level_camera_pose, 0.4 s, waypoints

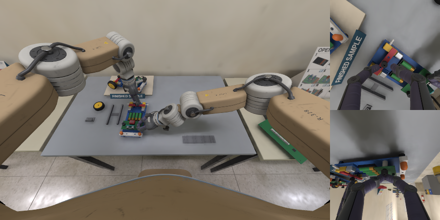R -129 505 275, -69 69 23, -32 0 -95, 0, tips 0 -8 144, 0 8 145. L -167 493 410, 0 100 0, 58 0 -81, 24, tips 0 21 146, 0 -20 146. Base. Head 0 54. Camera 1373, 0 81 58, 100 0 0
R468626319431569523468500405000t500500500i500500500 L458623352500600500558500419024t500500500i500500500 B500500500 E500500

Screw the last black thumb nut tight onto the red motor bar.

R468627319432570523468500405000t500509496i500485493 L458624353500600501561501421024i500500499 E501500
